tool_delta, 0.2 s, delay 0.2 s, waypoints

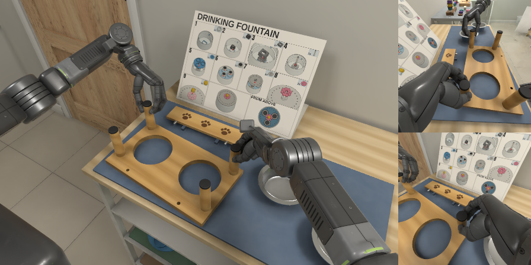R 82 580 488, -54 83 17, 30 0 95, 18, tips 14 33 123, 21 67 126, 4 65 124, -13 60 122, -28 62 109. L -167 579 667, -12 82 -57, -98 -1 20, 17, tips 15 -32 123, 22 -62 125, 4 -66 124, -12 -60 121, -28 -63 110. Base. Camera 681, -2 71 70, 100 2 0

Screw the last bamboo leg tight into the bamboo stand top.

R501497501486500521483t512527489i499478492m500491497r500501500 L500499500500500500485t501472488i499514494m501512495r500500500 B500500500
